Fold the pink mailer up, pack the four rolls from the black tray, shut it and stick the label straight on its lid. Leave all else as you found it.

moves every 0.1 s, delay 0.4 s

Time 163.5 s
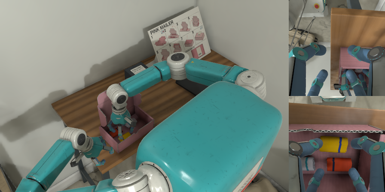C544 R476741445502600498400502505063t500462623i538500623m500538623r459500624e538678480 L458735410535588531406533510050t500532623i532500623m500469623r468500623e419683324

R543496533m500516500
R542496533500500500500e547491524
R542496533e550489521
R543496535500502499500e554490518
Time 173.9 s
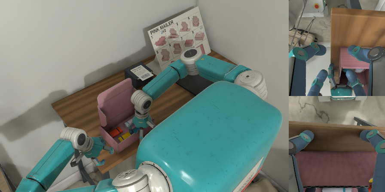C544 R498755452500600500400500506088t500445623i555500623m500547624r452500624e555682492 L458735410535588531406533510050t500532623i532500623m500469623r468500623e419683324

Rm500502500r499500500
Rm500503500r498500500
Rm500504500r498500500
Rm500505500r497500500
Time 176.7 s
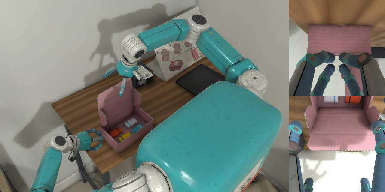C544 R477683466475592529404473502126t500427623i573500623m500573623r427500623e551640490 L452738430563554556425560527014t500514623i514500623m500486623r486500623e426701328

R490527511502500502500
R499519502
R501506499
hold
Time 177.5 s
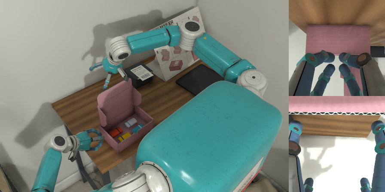C544 R460692485466586538407464498126t500427623i573500623m500573623r427500623e547647489 L452738430564553556425560528014t500514623i514500623m500486623r486500623e426702328

R502498497 L512503510500499500500
R502498497 L509505507
R501498497 L507506504
R501499497 L503508502
R501499497 L501509500
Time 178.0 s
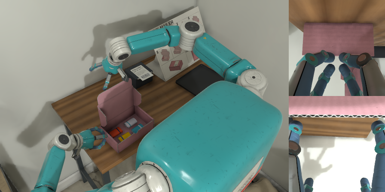C544 R460693484466586538407464498126t500427623i573500623m500573623r427500623e547647489 L455739433564553556425560528014t500514623i514500623m500486623r486500623e427704331

L501507499
hold
L500506499499500501500
Lm500500501
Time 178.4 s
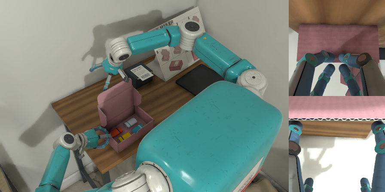C544 R461693484466586538407464498126t500427623i573500623m500573623r427500623e547647489 L458742436563553557425560527014t500514623i514500623m500486623r486500623e428706334

hold
Lr502500500
R505499495499500499500
R514500486
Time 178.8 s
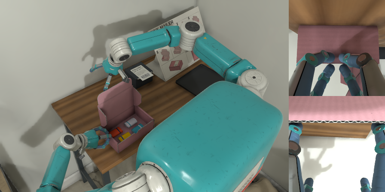C544 R461693483466586538407464498126t500427623i573500623m500573623r427500623e547647489 L458742436563552557425560528015t500514623i514500623m500486623r485500623e429706334

R520502479497500497500 Lm500501500r503500499
R522505475493500494500
R521508473491500492500 Lm500502500
R521512473490499491500
R520516473491499492500
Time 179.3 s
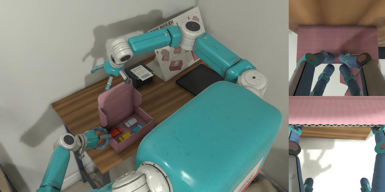C544 R463693480467587537406465499126t500427623i573500623m500573623r427500623e548647490 L458742436563552557425560528015t500514623i514500623m500485623r485500624e429706333

R520518473493500493500 Lr504500499
R519520474495500495500i502500499e500508501 Lr504500498
R518524476495500496500t500500499i503500499
R516526478495500496500
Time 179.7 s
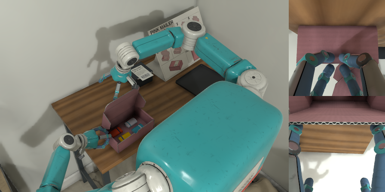C544 R473697469476593526403475502126t500427624i571500624m500573623r427500623e549649491 L458742436563552557425560528015t500514623i514500623m500485623r485500624e429706333

R514527480496500496500 Lm500503500r505500498
R512528483496500496500i503500499
R510528486496500496500
R508528488496500496500 Lm500503499
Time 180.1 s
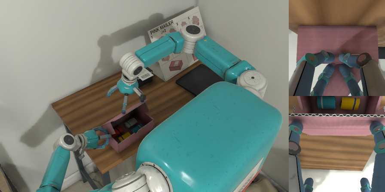C544 R481706458483597518402483504126t500428623i571500624m500573623r427500623e548653491 L458742436563552557425560528015t500514623i514500623m500485624r485500624e428707333

R507528490496500496500 Lm500504499r506500498
R505526491497500497500
R503524493497500498500
R502524495497500498500 Lm500504498r506500497
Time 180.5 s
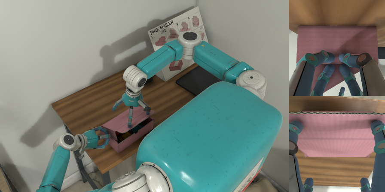C544 R486718450489599512401488504126t500428623i573500623m500573623r427500623e547661491 L458742436563552557425560528016t500514623i514500623m500485624r485500624e428707333

R501523497497500498500t500500501i499500500
R500521497498500498500 Lr507500497
R501519497499500498500 Lm500505498
R501517498502500501500
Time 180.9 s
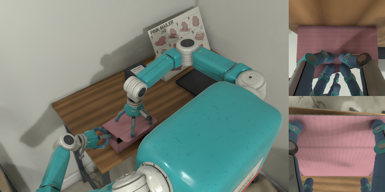C544 R489730446494600507400494505126t500427623i574500623m500573623r427500623e547669490 L458742436563552557425560528016t500514623i514500623m500485624r485500624e428707333

R500514500507500507500
R499512502510500510500e499500499
R497513504510500510500 Lm500506498r508500497
R496512506509500508500t500502501
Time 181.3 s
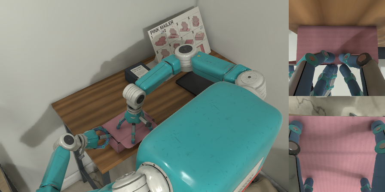C544 R489740445497600504400497505126t500427623i573500623m500573623r427500623e546675488 L458742436563552557425560528016t500514623i514500623m500485623r485500623e428707333

R496511507507501506500t500503501r502500501
R496510506505501504500i499500501 Lr508500497
Rt500504501m500498501r503500502 Lm500506498
R500502502497500498500t500505502m500497502r504500502 Lr508500497
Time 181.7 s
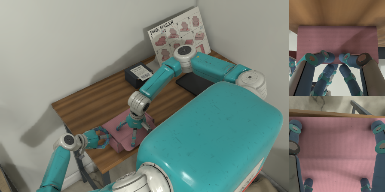C544 R488743445485598516401485503126t500425623i573500623m500573623r426500622e545675488 L458742436563552558425560528015t500514623i514500623m500485623r485500623e428707333

R504494498491500492500
R509490492489500491500t500505502i497500501m500496502
R515492485493500494500t500505502i497500501m500495502r505500502 Lm500506498
R516497483500500499500i499500500m500497501 Lr508500497
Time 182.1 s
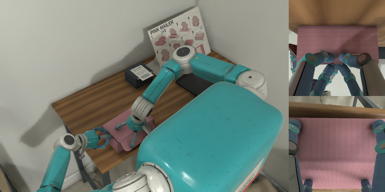C544 R488744446479595523402478502126t500425622i575500622m500575622r425500622e544676487 L458742436563552558425560528015t500514623i514500623m500486623r485500623e428707333

R514503485506500505500t500499500m500499500
R509505491509500509500t500497499 L494499503496501503500t500508499i508500500m500497498r499500497
R502505498509500508500i501500500 L481488511492501508500t500517500i517500501m500486499r489500498e488475519
R498503502506500505500 L469483521490501512500t500516500i517500500m500482499r483500498e486467532
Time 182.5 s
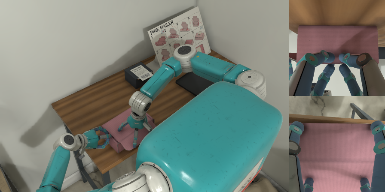C544 R492742442489599512401488504126t500430624i572500624m500573624r427500623e546675488 L458742436563552557425560528015t500514623i514500623m500486623r486500623e428707333

Rr501500500 L463486530490502513500m500485501r484500501e493469544
L466496537490502513500r490500502e502476554
L471500543490501513500i502500500r495500502e510477561
Rm500501500r499500500 L489503543490501513500
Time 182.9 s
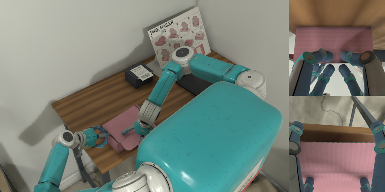C544 R495743438479595523402478502126t500428624i572500623m500572623r429500624e543676486 L455741438561558554423558526024t500521623i520500623m500483622r485500621e426702337

R500499500 L515506541490501513500
L533510538490502513500
Rr499500500 L540511536490502513500
Rm500499500 L539512530491501512500
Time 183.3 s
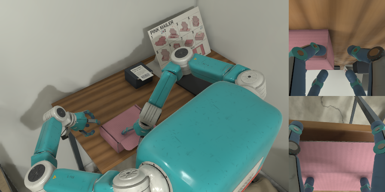C544 R494744439478594525403477502126t500428623i573500623m500572623r429500624e543676486 L440738453550575543414546520049t500531623i532500623m500469623r469500623e426691359

L535512520492501510500
L524509509495500507500
L512503503
Rr501500499 L503500500500500501500
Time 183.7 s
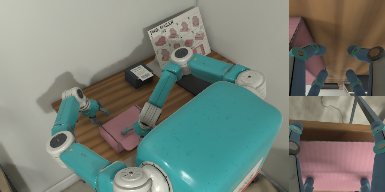C544 R494744439478594525403477502126t500428623i573500623m500573623r428500624e543676486 L450743469536589529407533516049t500531623i532500623m500469623r469500623e439685383

hold
R501499500
hold
R500499500
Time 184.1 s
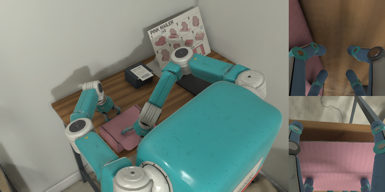C544 R494744439478594525403476502126t500428623i573500623m500573623r427500623e543676486 L460747475527594521404524515049t500531623i532500623m500469623r469500623e449684392

R496498504r500500501
R493497508500500501500m500498501
R493497508503500503500
R495498506507501506500t500504500i496500500m500495501r506500501
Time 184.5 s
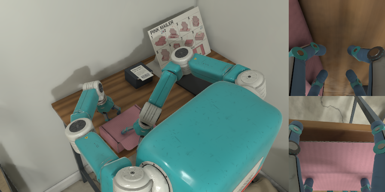C544 R494744439478594525403476502126t500428623i573500623m500573623r427500622e543676486 L460747475527594521404524515049t500531623i532500623m500469623r469500623e449684392

R497498504509500508500t500503500i488500500m500488500r513500500
R496498504510500509500t500499500i500500499e493498494
R496496505510500509500t500498500i503500500m500490499r510500499e493497494
R495492506509500508500m500489499r511500499e495494497
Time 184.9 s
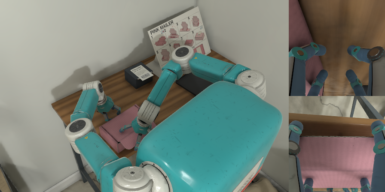C544 R492743442476593526403474501126t500427623i573500623m500573623r427500623e544675486 L460747475527594521404524515049t500531623i532500623m500469623r469500623e449684392

R494488507t500503501i495500501m500499500r501500500 Lm500498501
R493486508t500515504i473500505m500485501r516500501 L503499499m500496501
R491484510499501499500t500529506i454500503m500468498r533500498 Li501500501
R490484511497501498500t500537504i446500498m500454491r546500491 Lm500495501
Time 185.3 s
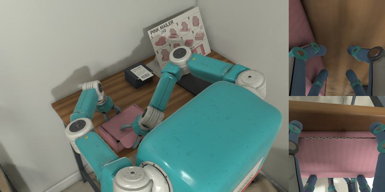C544 R490742443465585539407463497121t500426623i572500622m500561623r440500623e541675484 L459747475527594521404524515048t500531623i531500623m500470623r469500623e449684392

R490488512496501496500i454500497m500454490r547500489 Lm500494501
R492495511496500495500t500525500i460500495m500457491r544500491 Li502500500
R494501509497500497500t500520500 Lm500493501
R497505506499500499500m500459492 Li503500500m500492501
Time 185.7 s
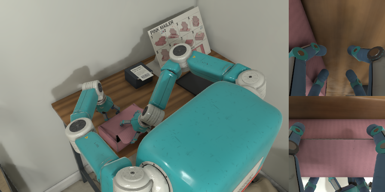C544 R488737446462583541408460496107t500434625i562500624m500554624r446500623e541671485 L459747475527594521404524515047t500531623i531500623m500471623r469500623e449684392

Rt500511500i479500498m500466495r535500495 Li503500500m500491501
Rt500501500i494500501m500478499r523500499
R501507502t500493500i505500502m500488502r513500501 Lm500490501
Rt500490500i510500501m500495502r507500502
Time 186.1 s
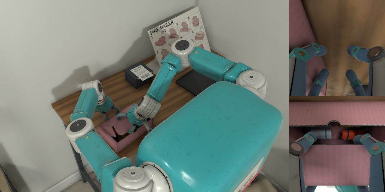C544 R484730449462583541409460496087t500451627i542500626m500551623r448500623e542666486 L459747475527594521404524515046t500531623i531500623m500472623r469500623e449684393

R501506502497501497500t500491499i509500500m500501502r501500502 Li504500500m500489501
R501504502t500502500i493499500m501494501r506499501
Rt500517501i474499498m501479499r521499499 Lm500490501
Rt500529500i458498492m502464493r536498493
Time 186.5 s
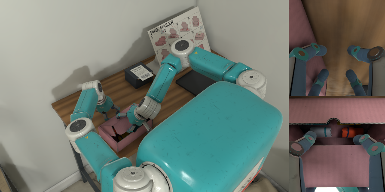C544 R484731449461582542409459495090t500447627i546500627m500550623r449500623e542667486 L459747475527594521404524514047t500531623i531500623m500471623r469500623e449684393

Ri463498492m503462492r538498492 Li500500499
Rt501514500i476497496m503464493r535498493 Li498500500m500496500
Rt501498501i493497500m503477498r524498498
Rt501488500i507498502m503490501r512498501 Lm500503500
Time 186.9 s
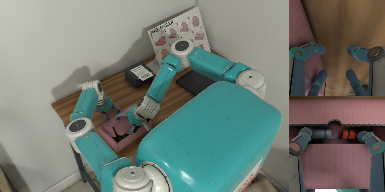C544 R484732450462583542409460496095t500443627i549500627m500551625r449500624e542667486 L459747475527594521404524514051t500531623i534500623m500467623r469500623e449684392

Rt501485499i513498501m503498501r504498501 Li499500500m500504500
Rt501486498i514498500m503504501r498498501 Lm500505500
Rt501494499i504497499m504503500r497497500 Lm500504500
Rt501508501i487496499m505492500r506497500
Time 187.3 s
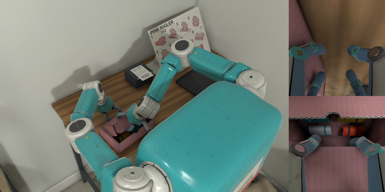C544 R484731451461581543409459496078t500455628i537500626m500547624r452500623e542667486 L460747475527594521404524515056t500531623i533500623m500462624r469500623e449684392

Rt501523501i467496496m505475497r524496497 Lm500502499
R500500500498500498500t501528500i462495493m506466494r533496494
R499504501493500494500t501518500i471495495m506470495r529496495
R499510501487500489500t501504501i489497499m503481499r519497499 Lm500499500
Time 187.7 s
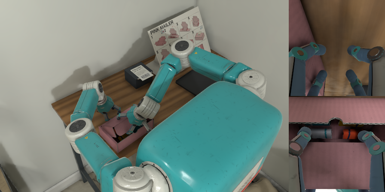C544 R484732450462583542408460496099t500439627i553500627m500551625r450500624e542667486 L460747475527594521404524515051t500531623i532500623m500467624r469500623e449684392

R499514501483500485500t500497500i499499500m501494500r506499500
R499516501481500484500t500513498i490500502m500482500r518500500
R498508503483500486500i486500502m500488500r511500500
R500506500485500488500t500516498i479500501m500485500r515500500
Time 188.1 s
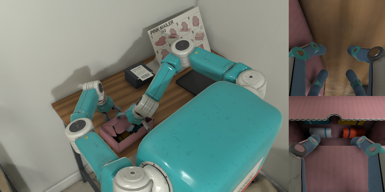C544 R483731451464584540407462497078t500456628i538500626m500548623r452500624e543667487 L460747475527594521404524515049t500531623i532500623m500469623r469500623e449684392

R502507497488500490500t500511499i484500500m500488500r512500500
R505511495490500491500t500512499i482500499m500487500r514500500e500506499
R507510492494500494500t500504499i489500497m500494500r507500500
R511508489498500497500t500495500i496500496m500502500r499500500
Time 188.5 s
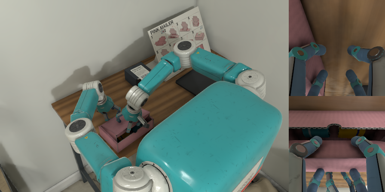C544 R483736451482596521402481503067t500460627i538500629m500541624r459500624e545669488 L460747475527594521404524515049t500531623i532500623m500468623r469500623e449684392

R519502482498500497500t500484500i508500494m500512500r490500500
R524495476t500473498i519500492m500521500r480500500
R523494475t500475496i525500491m500522498r478500499
R519501479t500488496i524500494r486500498
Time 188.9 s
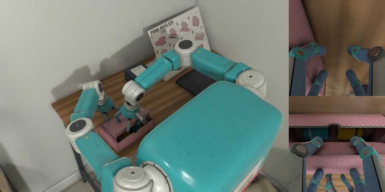C544 R483735451486598515401485505068t500461628i537500630m500542624r457500624e545668489 L460747475527594521404524515049t500531623i532500623m500469623r469500623e449684392

R511513488t500500498i512500500m500503499r497500499
R504524496t500506498i503500502r501500499
R501525499t500504499m500496500r503500500
R500519500
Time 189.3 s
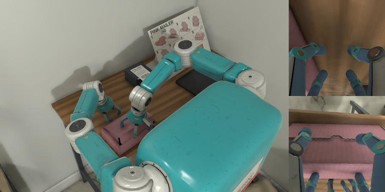C544 R491734442487598514401487505110t500436626i551500623m500560624r441500624e545669489 L460747475527594521404524515050t500531623i532500623m500468623r469500623e449684392

R500510500m500497500r503500500
Ri499500501r504500501
Rm500496501r505500502
Rr506500502
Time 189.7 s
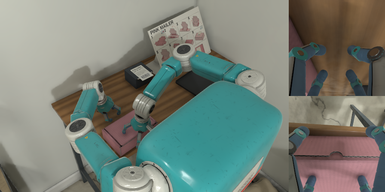C544 R494742439488598513401487505113t500438623i563500622m500564623r436500623e545674487 L460747475527594521404524515050t500531623i532500623m500468623r469500623e449684392

Rm500495502 L500498500
R501501501498499498500r507500502e504506500 L500493500e502501499
R501492500m500494502r508500503e507507500 L500485501e505499498
R500482500e508504499 L501478500e507496498
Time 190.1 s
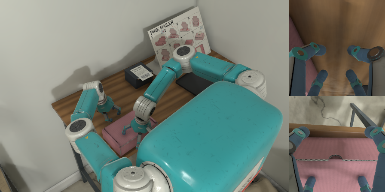C544 R494743439487598515401486505113t500438623i562500623m500564622r435500622e545675487 L460747475527594521404524515050t500531623i532500623m500468623r469500623e449684392

R500474499m500498501r502500501e507499498 L501473499e507492499
R501474499m500502500r498500500e506496498 L501475499e507490499
R500479500r497500499e506496497 L501480499e507490500
R500484500m500502499r497500499e506498496 L500485499e509490500
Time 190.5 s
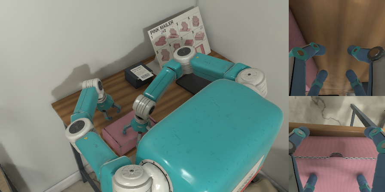C544 R494741439488598514401487505109t500438623i562500623m500560623r440500624e546676487 L460743475527594521404524515050t500531623i532500623m500468623r469500623e450684392

R500489499e506503495 L500490499e510492501
R501495499e504506496 L501496499e506498501
Le502502500
hold
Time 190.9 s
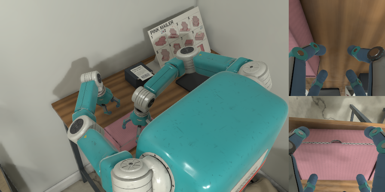C544 R494732440489599513401488505109t500438623i562500623m500561624r440500624e549675486 L460733475527594521404524515050t500531623i532500623m500468623r469500623e453680392

hold
R502498500502497500500t500501500m500499500 L500496497t500499500i499500500
R506496506512485498500t500510500i492500500m500490500r509500500 L497487486499500501500t500497499i496500499m500503499r503500499
R509495512522472495500t500513500i489500500m500488500r511500500 L494478472498500502500t500493498i490500497m500509498r509500498
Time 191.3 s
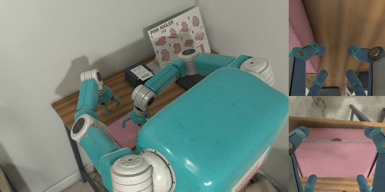C544 R494730439489599513401488505110t500438623i562500623m500562623r438500623e550677485 L460732475527594521404524515050t500531623i532500623m500468623r469500623e456678392

R511493513527465494500t500510500i489500500m500488500r511500500 L495479460496499506500t500498500i497500500m500503500r503500500
R513493514528464494500t500505500i489500500m500488500r511500500 L499486454493498509500t500495499i493500499m500507499r507500499
R514493516528465494500t500503500i489500500m500488500r512500500 L502490454491498511500t500503501i504500501m500497501r496500501
R513494516527465493500t500504500i489500500m500488500r512500500 L502491454490498511500i504500501
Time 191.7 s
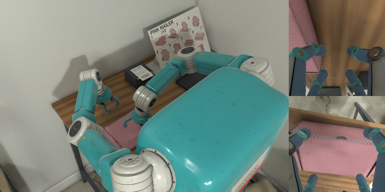C544 R495730442488597523401490489100t500444623i558500623m500557623r442500623e549674485 L459729471526595520404523514047t500530623i530500623m500469622r470500623e453679390

R512494516527465493500t500506500i488500500m500488500r512500500 L502491453490498511500e482496481
R513494516528465494500t500508500i488500500m500488500r512500500e490472496 L502491456491498510500e479486483
R514494516528464494500t500511500i488500500m500488500r512500500e490471494 L501494472494499507500e486488490
R514494517528465492500t500512500i488500500m500495500r511500500 Le495494498
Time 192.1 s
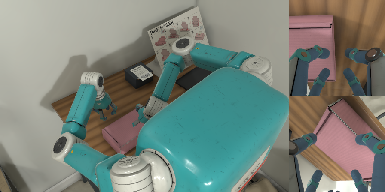C544 R500727449476582551421514440078t500452623i545500623m500543623r456500623e544663484 L458724452512599511401511510040t500527622i526500622m500474622r474500622e442684377

R514498523530470488500t500512500i494500500m500495500r506500500
R514501529534474484500t500507499i498500499m500498499r502500499 L500498500
R515503531536476482500t500508497i487500495m500485495r513500495
R515503531536477481500t500504500i498500500m500498500r502500500
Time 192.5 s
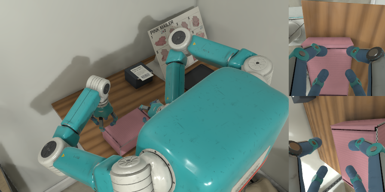C544 R505724456452561562463550422054t500462623i531500624m500529623r470500623e539652483 L458721437500600501400499507045t500529623i529500623m500471623r470500623e435681370

R514503531534478482500t500505499i493500498m500494498r507500498e493503491
R513503529532479483500t500498501i504500502m500505502r496500502e522518525
R514503528531479484500t500500501r496500501e553526554
R515504530532478484500t500500501m500504502e569523558
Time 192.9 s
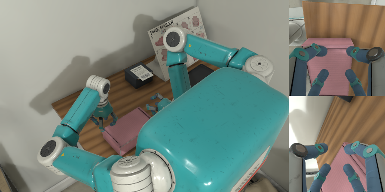C544 R510725468438542566507587452035t500473622i522500621m500521621r479500621e534645477 L458721437500600501400500507045t500529623i529500623m500471623r470500623e435680370

R514502530533477483500e575513549
R514501530535476483500e575505538
R511504532528484487500e564504525 L501499499
R505508536516499494500e548511514
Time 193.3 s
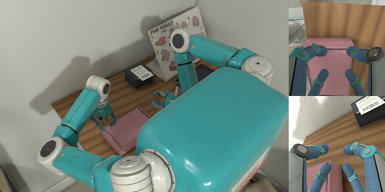C544 R515726481426527561537593504037t500474623i524500623m500524622r477500623e542650486 L458721437500600500400500507045t500529623i529500623m500471623r470500623e435680370

R499510537506510500500e533518506
R497511538502514503500e526523502
R495510538501515503500e520522500
R493510537502515503500e512524497
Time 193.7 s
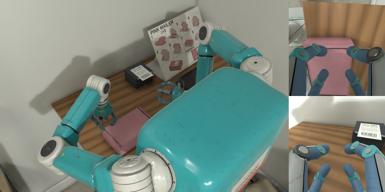C544 R520728495416520551548570552037t500475623i525500623m500525623r475500623e572654502 L458721437500600501400500507045t500529623i529500623m500471623r470500623e435680370

R489509533502512502500
R486507527501508502500
R488504518500505501500
R495501507
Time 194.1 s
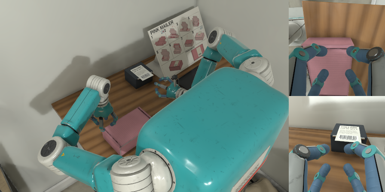C544 R518733512428515568556570544037t500475623i525500623m500525623r475500623e584663504 L458721437500600500400500507045t500529623i529500623m500471623r470500623e435680370

R500499501
hold
hold
R493505507505501504500
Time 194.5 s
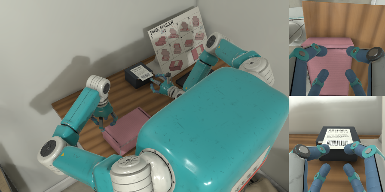C544 R513736522436512576559570539037t500475623i525500623m500525623r475500623e582668502 L458721437500600500400500507045t500529623i529500623m500471623r470500623e435680370

R485511515509503507500
R483509517508502506500
R485503516504501503500
R489499514
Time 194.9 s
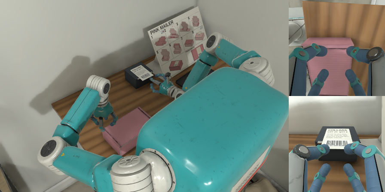C544 R513736523436511576559570539037t500475623i525500623m500525623r475500623e582668502 L458721437500600500400500507045t500529623i529500623m500471623r470500623e435680370

R491498511
R495498507
hold
hold
